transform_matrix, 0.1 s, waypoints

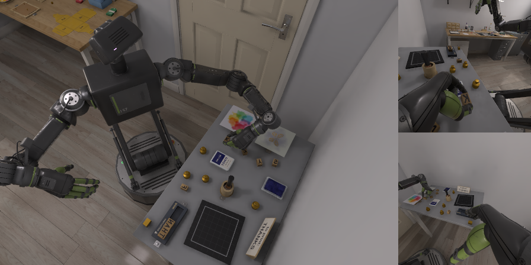R 403 -254 294, -32 51 -80, 85 53 0, 96, tips 15 -12 123, 21 106 124, 4 106 125, -13 107 122, -28 104 102. L 388 331 76, -57 -37 -74, -53 85 -1, 14, tips 15 -25 124, 15 -65 125, 7 -44 64, -9 -41 57, -21 -41 52. Base. Camera 895 -56 1113, -49 23 -84, 44 90 0
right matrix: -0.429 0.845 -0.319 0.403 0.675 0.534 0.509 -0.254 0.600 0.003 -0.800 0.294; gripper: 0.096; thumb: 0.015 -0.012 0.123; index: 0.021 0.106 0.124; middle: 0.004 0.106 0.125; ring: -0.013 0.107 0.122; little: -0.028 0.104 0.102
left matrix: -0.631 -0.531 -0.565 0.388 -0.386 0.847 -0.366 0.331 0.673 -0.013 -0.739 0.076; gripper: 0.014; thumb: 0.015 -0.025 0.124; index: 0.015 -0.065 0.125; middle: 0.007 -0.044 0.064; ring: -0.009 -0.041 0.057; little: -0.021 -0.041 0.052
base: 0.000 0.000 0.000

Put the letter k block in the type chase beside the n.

right matrix: -0.430 0.846 -0.315 0.403 0.674 0.533 0.512 -0.254 0.601 0.007 -0.799 0.294
left matrix: -0.546 -0.699 -0.461 0.416 -0.496 0.714 -0.495 0.288 0.675 -0.041 -0.737 0.110; gripper: 0.001; thumb: 0.016 -0.036 0.121; index: 0.017 -0.053 0.122; middle: 0.007 -0.045 0.063; ring: -0.010 -0.042 0.056
